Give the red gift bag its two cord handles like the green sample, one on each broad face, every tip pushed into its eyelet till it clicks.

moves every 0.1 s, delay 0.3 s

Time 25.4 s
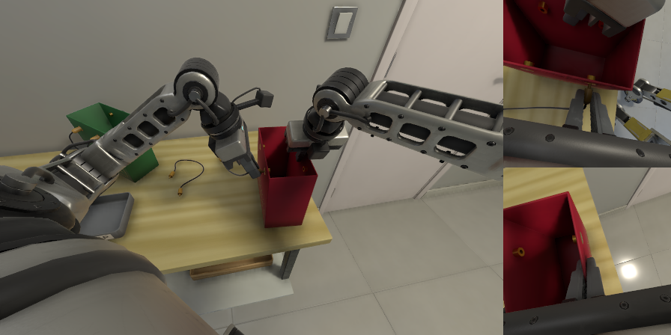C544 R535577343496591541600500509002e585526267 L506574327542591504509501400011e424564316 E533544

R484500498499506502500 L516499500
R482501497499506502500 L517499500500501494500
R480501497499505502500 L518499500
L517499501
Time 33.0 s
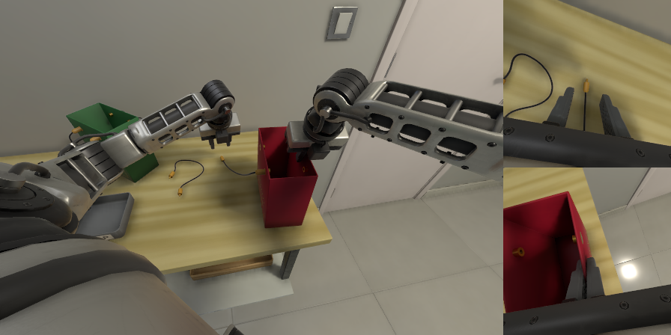C544 R535577343496591541600500509002e585526267 L478595380487591540595500531040e426561319 E533544

hold
L500500500
hold
L500501500500500500486
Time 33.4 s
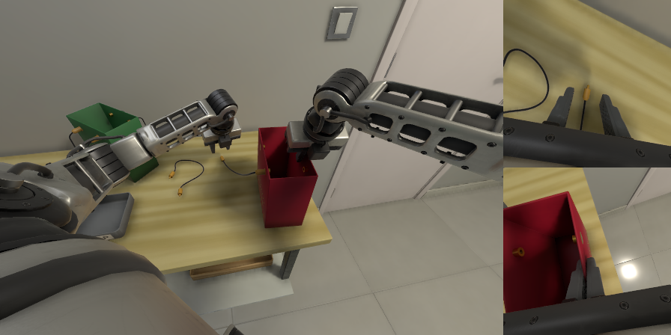C544 R535577343496591541600500509002e585526267 L477601383484591538592500539040e429563319 E533544

L501510500
L501521500
L501524501
L501522501
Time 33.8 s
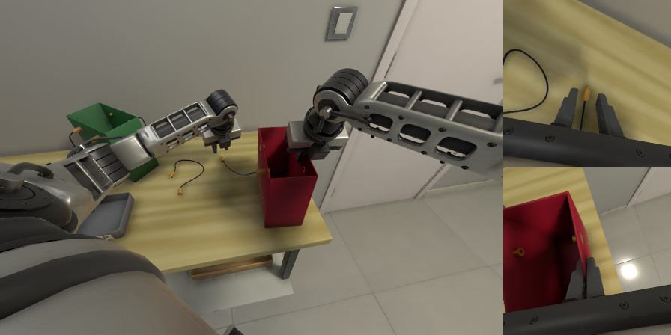C544 R535577343496591541600500509002e585526267 L477601383484591539592500539029e429563319 E533544

L501517500
L500511500
L500505500
hold
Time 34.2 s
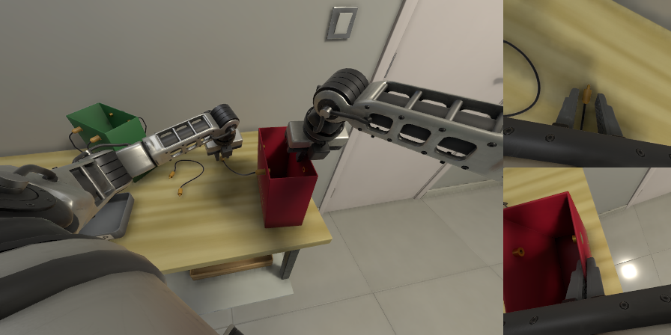C544 R535577343496591541600500509002e585526267 L477612383484591538592500539026e430566317 E533544

hold
L500501500500500499474
hold
hold
L501501501500500500500
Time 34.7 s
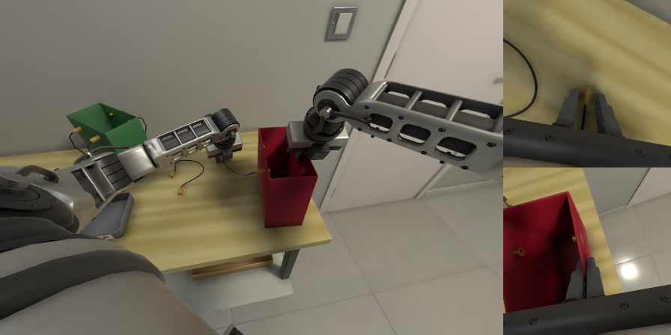C544 R535577343496591541600500509002e585526267 L477613383484591539592500539026e430567317 E533544

hold
hold
L501495500500501500500
L501485500500502500500
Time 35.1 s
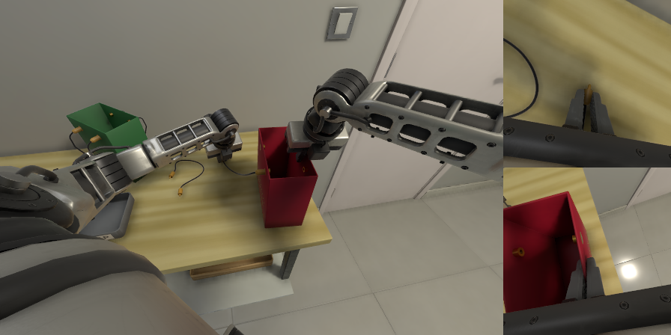C544 R535577343496591541600500509002e585526267 L477613383484591539592500539011e430567317 E533544

L500477498500506500500
L501477495500513500500
L503481493500517500500
L504484492500518500500
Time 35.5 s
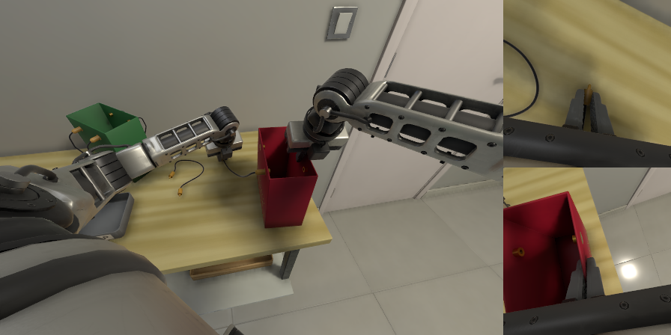C544 R535577343496591541600500509002e585526267 L477610383484591539593500538011e429566317 E533544

L504486491500519500500
L504488490500519500500
L504489489499518500500
L504489489499518500500
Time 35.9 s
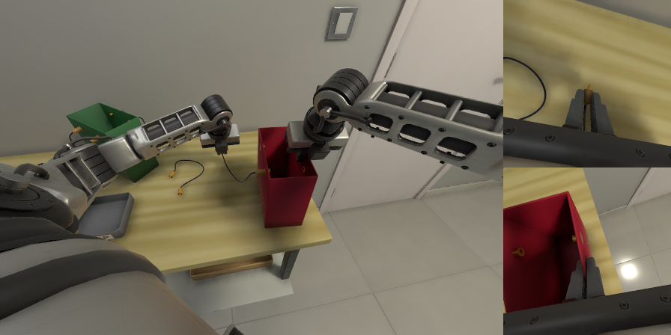C544 R535577343496591541600500509002e585526267 L478602380493591542599500516011e423561317 E533544

L504489489500518500500
L505490488500518500500
L505490487500518499500
L505490487500518499500
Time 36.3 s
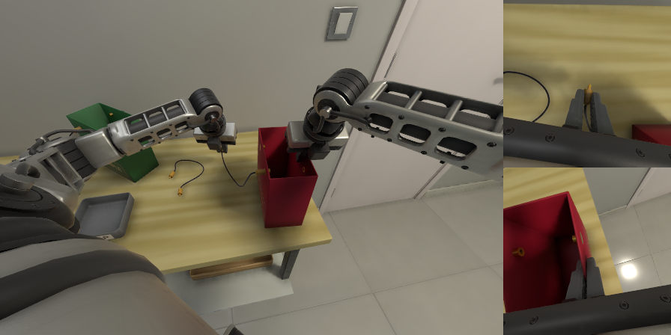C544 R535577343496591541600500509002e585526267 L480596375505591542599500488011e416556315 E533544

L505491487500519500500
L506491487500519500500
L505491487500518500500
L505491487500518500500
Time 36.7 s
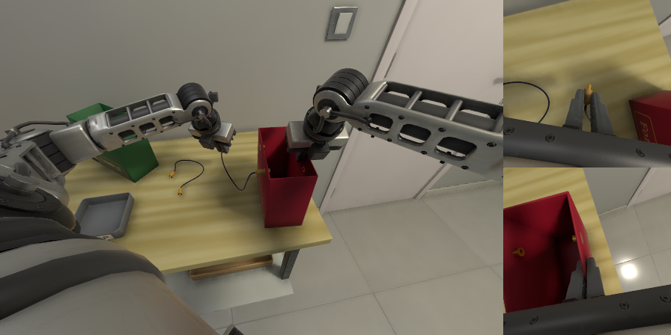C544 R535577343496591541600500509002e585526267 L482592370517591539592500461011e411550313 E533544

L505491487499518500500
L505491487499518500500
L505491488500518500500
L506491488500519500500
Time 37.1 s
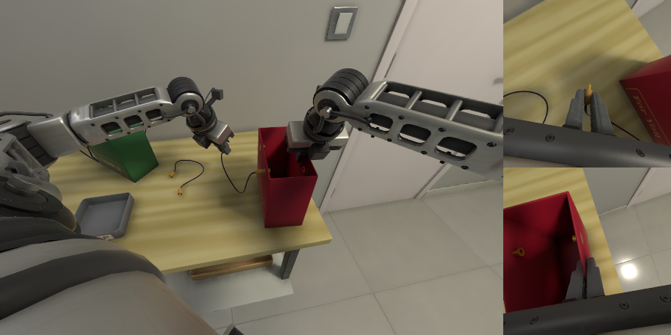C544 R535577343496591541600500509002e585526267 L484588364527590533578500437011e407545311 E533544

L506491488500519500500
L507491488500518500500
L508491488500518500500
L508491488500518500500
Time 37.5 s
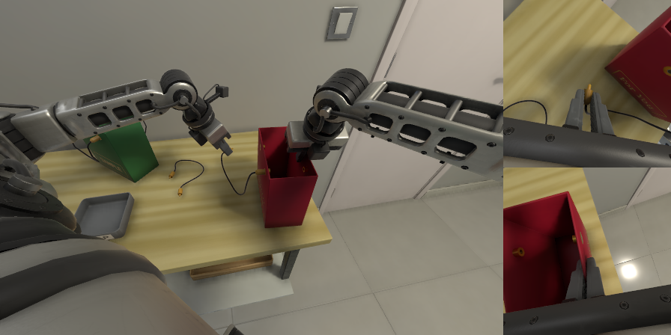C544 R535577343496591541600500509002e585526267 L487584359535591524558500418011e405541311 E533544

L509491489500518500500
L511491489500518500500
L514491491500516500500
L516492494500511500500
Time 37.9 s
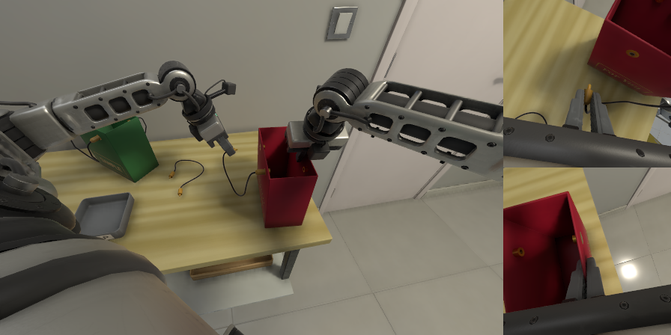C544 R535577343496591541600500509002e585526267 L490580353540591514533500406011e406541311 E533544

L516494497500506500500
L515495499
L512497500
L506499501
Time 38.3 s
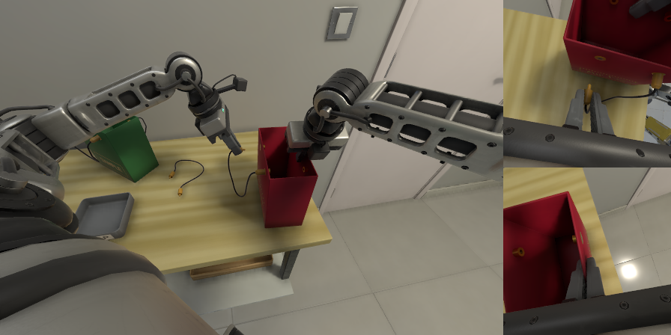C544 R535577343496591541600500509002e585526267 L496576349542591505511500401011e411546315 E533544

hold
hold
hold
hold
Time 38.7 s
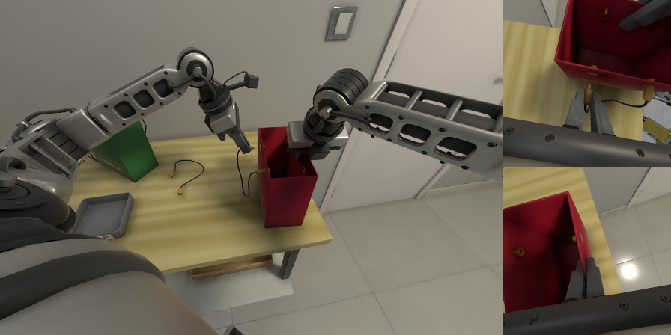C544 R535577343496591541600500509002e585526267 L501575349542591504509500400011e416549318 E533544

hold
hold
hold
hold
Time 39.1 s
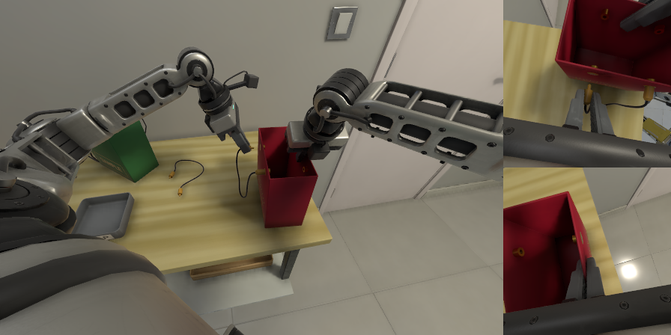C544 R535577343496591541600500509002e585526267 L501575349542591504509500400011e416549318 E533544

hold
hold
hold
L504499500
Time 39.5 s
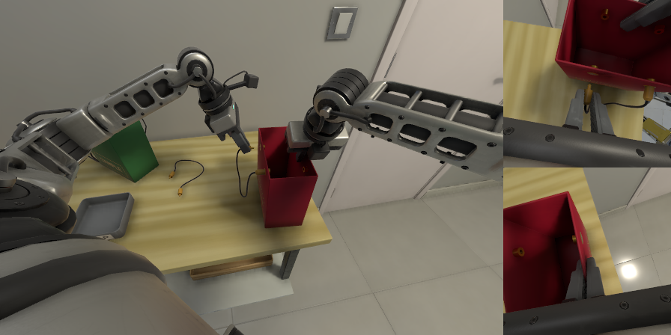C544 R535577343496591541600500509002e585526267 L501575349542591504509500400011e416549318 E533544

L507499500
L507499500
L505500500
L504500500
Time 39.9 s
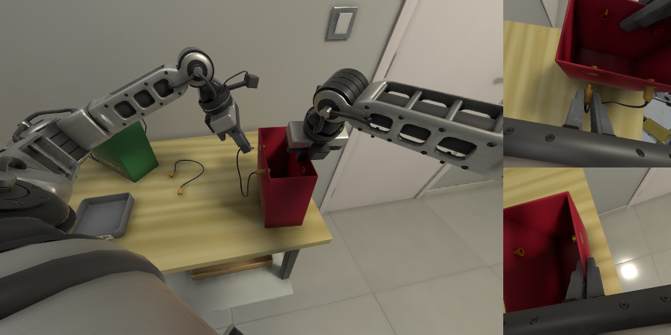C544 R535577343496591541600500509002e585526267 L501575349542591504509500400011e417549318 E533544

L505500501
R498500500500499501500 L505500501
R497500500500498501500 L505500500500500499500
R493500500500497501500 L507500500
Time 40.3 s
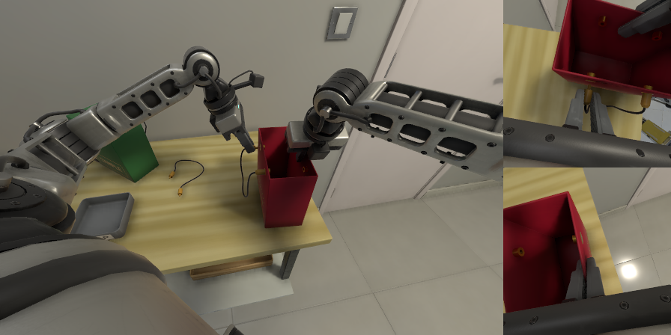C544 R535577343496591541600500509002e585526267 L504574349542591504509500400011e419550319 E533544

R490500499500495501500 L509500501500500497500
R486500499500494502500 L512499501
R483500498500492502500 L515499500500500496500
R480500497500491503500 L516499500501501495500
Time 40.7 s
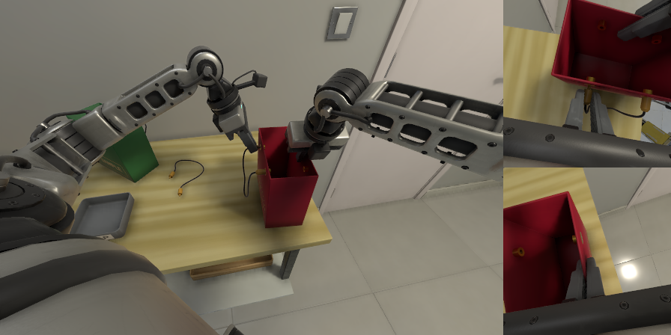C544 R535577343496591541600500510003e585526267 L505574350542591504509500400011e421551320 E533544

R478500496 L517500500
R477500496 L516499499
hold
R482500497500493503500 L510500498500501496500
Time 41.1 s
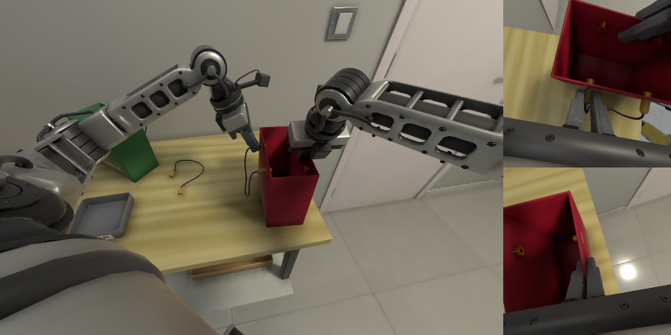C544 R535577344496591541599499511003e585526267 L507574350542591504510500400011e423552321 E533544

R488500497500496503500 L505500497500501497500
R493500498500499502500 L500500497499501499500
R499500499500501501500 L497500498499501500500
R501500500500501501500 L497500499
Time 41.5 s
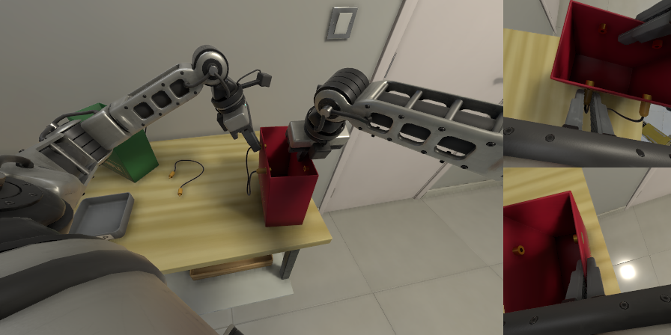C544 R535577343497591541599499510003e585526267 L507574351541591505510501400011e423552321 E533544

R503500500500501500500
R502500500
R501500500 L500500500
R501500500500500500500
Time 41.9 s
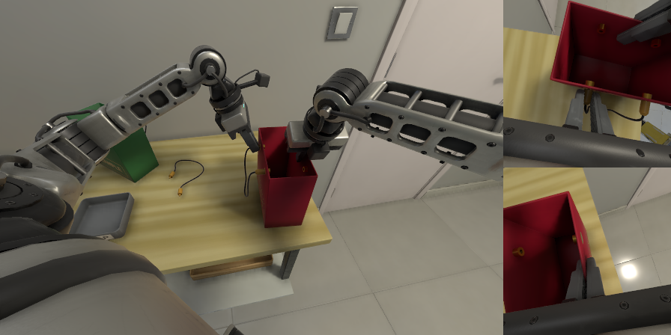C544 R535577343496591541600500509003e585526267 L506574350542591504509500400011e422552321 E533544

hold
hold
R495500500500497501500 L502500500500500499500
R490500499500495501500 L505500500501500497500
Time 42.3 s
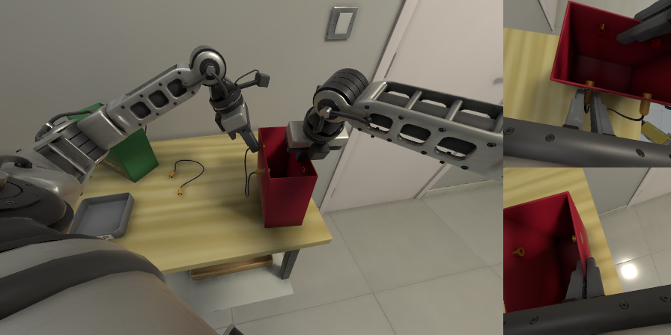C544 R535577343496591541600500509003e585526267 L506574350542591504509500400011e422552321 E533544

R486500499500493502500 L509499501501500496500
R482500498500492503500 L513499501
R479500497500491503500 L516499501500500495500
R477500496 L518499500
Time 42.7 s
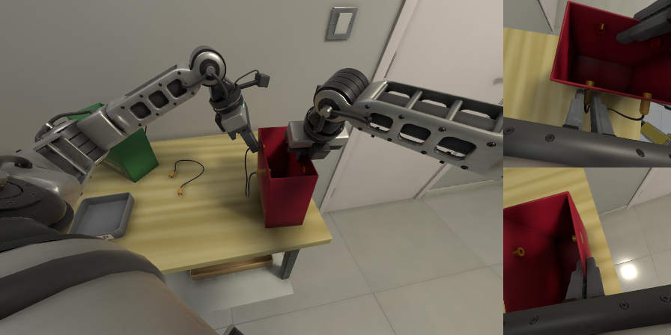C544 R535577343496591541599500510003e585526267 L506574350542591504509500400011e422552321 E533544

R476500496499490504500
R476500496499491504500
R481500496500494503500 L511499498500501496500
R487500497500497503500 L505500497500501497500
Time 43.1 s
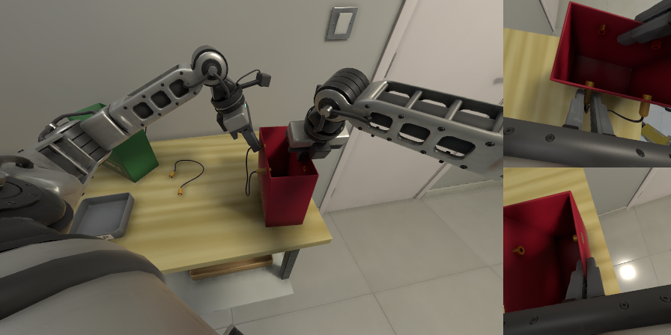C544 R535577344496591541599499511003e585526267 L507574351542591504510500401011e423552321 E533544

R494500498500500502500 L500500497500501499500
R500500499500502501500 L496500497500501500500
R503500500 L496500498500501501500
R504500500500502500500
